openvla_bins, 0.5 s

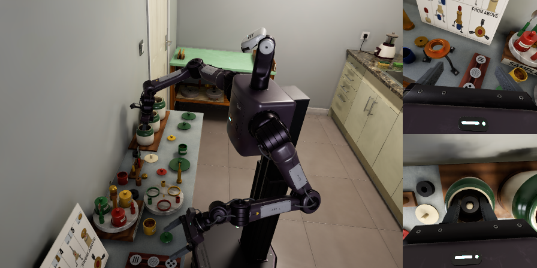R -348 -27 1774, -20 82 54, 2 -55 83, 42. L -113 394 1049, -83 55 10, -26 -55 80, 110. Base. Camera 1832, 7 -83 -55

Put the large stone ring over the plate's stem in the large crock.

131 103 100 128 124 125 97 128 128 128 128 128 128 255 128 128 128
